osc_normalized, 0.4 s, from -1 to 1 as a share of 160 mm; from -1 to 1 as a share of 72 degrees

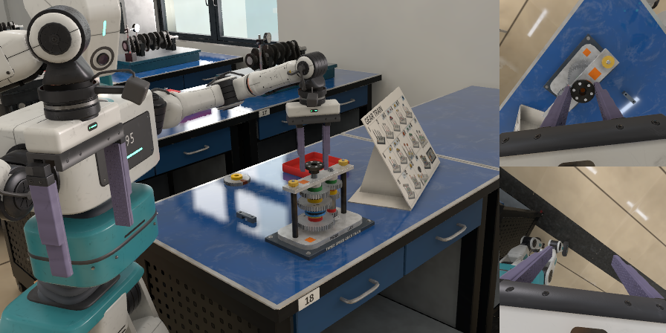R 333 -384 398, 0 0 -100, 0 -100 0, 128. L 408 443 203, 0 0 -100, -92 -39 0, 48. Base. Camera 769 -944 731, -34 88 -34, 94 34 -6

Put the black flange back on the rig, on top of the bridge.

[0.000, 0.000, 0.000, 0.000, 0.000, 0.000, -1.00, 0.003, -0.002, -0.097, 0.000, 0.000, 0.000, 0.41, 0.000, 0.000, 0.000]
